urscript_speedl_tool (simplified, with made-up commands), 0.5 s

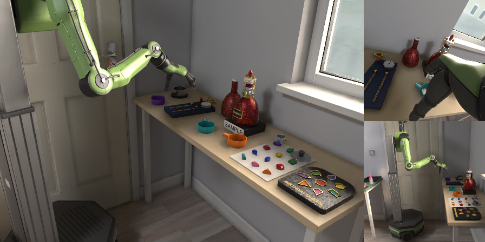R -4 422 1328, 9 96 26, 98 -12 12, 96, tips 15 -12 123, 21 106 124, 4 106 125, -13 107 122. Base. Camera 1378, 1 41 91, 100 -2 0

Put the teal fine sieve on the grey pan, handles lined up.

speedl(in_tool([-0.145, 0.138, 0.150, -0.13, 0.46, 0.68]), a=5)
rq_move(0)
set_thumb([0.000, 0.000, 0.000])
set_index([0.000, 0.000, 0.000])
set_middle([0.000, 0.000, 0.000])
set_ring([0.000, 0.000, 0.000])
set_base([0.000, 0.000, 0.000])
